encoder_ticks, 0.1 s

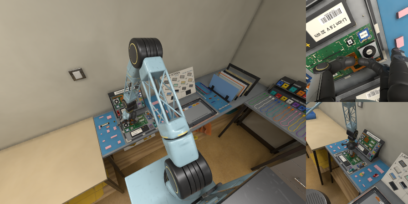R joints 4 49 12 115 -14 14 -46, 647 91 23, 5 10 -99, 45 89 11, 6, tips 0 -17 159, 30 105 172, 0 12 161, -30 95 177. Torso joints 563. Base. Camera 12 168 935, 62 -30 -72, -44 -90 0
2091,2603,2185,3355,1889,2210,1527,6,0,-17,159,30,105,172,0,12,161,-30,95,177,563,0,0,2048

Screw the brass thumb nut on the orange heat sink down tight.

2132,2614,2232,3342,1815,2244,1416,8,0,-19,159,30,107,172,0,13,160,-30,96,176,563,0,0,2048
